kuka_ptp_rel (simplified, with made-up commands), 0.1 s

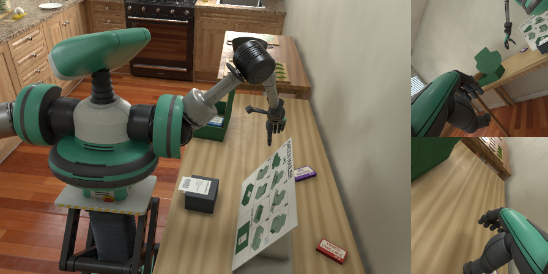R joints -5 139 -45 109 46 7 85, 386 -568 153, -2 -8 -100, 98 -20 0, 83, tips 15 -2 124, 21 96 126, 4 96 125, -13 97 122, -27 93 108. L joints 99 120 -116 111 164 -69 -108, 288 358 167, 27 -59 -76, -31 69 -65, 39, tips 15 -20 124, 21 -74 125, 4 -74 125, -13 -74 121, -27 -77 110. Torso joints 269. Base. Camera -782 -350 935, 82 4 -57, 9 -99 5

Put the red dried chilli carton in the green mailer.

R: PTP_REL {A1 -3.08, A2 -0.30, A3 -1.08, A4 -4.80, A5 -0.01, A6 4.13, A7 1.64}
R: GRIP(83.5)
L: GRIP(38.7)
